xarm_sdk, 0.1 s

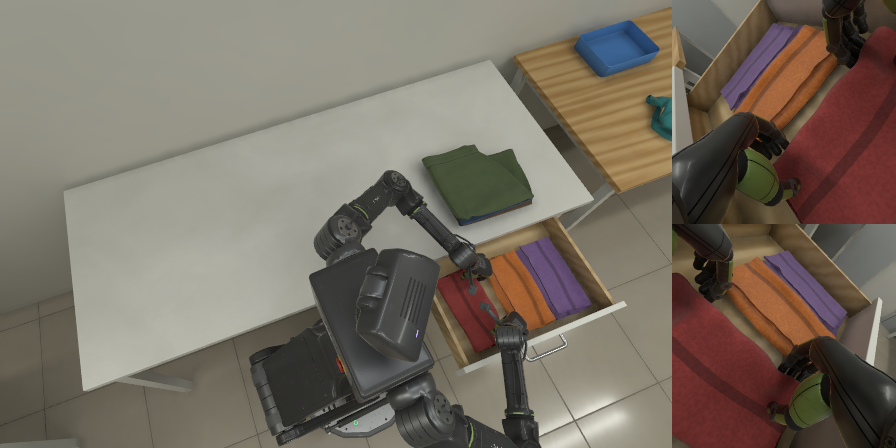R 460 -114 713, -11 5 -99, 98 19 -10, 38, tips 15 20 124, 21 73 125, 4 73 125, -12 73 121, -28 76 109. L 469 66 710, -10 6 -99, -94 33 11, 38, tips 15 -20 125, 21 -73 125, 4 -73 125, -13 -74 122, -28 -76 110. Base. Camera -107 -155 2066, 16 40 -90, 91 -41 -2
right.set_servo_cartesian([459.9, -113.7, 712.6, -174.4, -3.9, 100.7])
right.set_gripper_position(337)
right.move_thumb(15.2, 20.2, 124.2)
right.move_index(21.4, 73.5, 125.0)
right.move_middle(4.2, 73.1, 124.9)
right.move_ring(-12.3, 73.5, 121.4)
right.move_little(-27.8, 75.6, 109.5)
left.set_servo_cartesian([469.0, 65.5, 709.9, 173.8, 1.2, -109.4])
left.set_gripper_position(337)
left.move_thumb(14.6, -20.1, 124.6)
left.move_index(21.0, -73.1, 125.3)
left.move_middle(3.9, -73.3, 125.1)
left.move_ring(-12.7, -73.5, 121.7)
left.move_little(-27.9, -75.6, 109.6)
base.move(0.0, 0.0, 0.0)

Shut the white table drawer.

right.set_servo_cartesian([472.8, -114.5, 715.0, -176.3, -3.4, 100.8])
right.set_gripper_position(339)
right.move_thumb(14.8, 20.0, 124.3)
right.move_index(21.4, 73.3, 124.9)
right.move_middle(4.2, 73.1, 125.0)
right.move_ring(-12.7, 74.1, 121.9)
right.move_little(-27.8, 75.8, 109.5)
left.set_servo_cartesian([481.0, 65.0, 712.8, 175.6, 1.9, -109.9])
left.move_thumb(14.2, -19.5, 124.3)
left.move_index(21.0, -73.4, 125.8)
left.move_middle(3.9, -73.7, 125.2)
left.move_ring(-12.6, -73.2, 121.7)
left.move_little(-27.8, -75.8, 109.6)
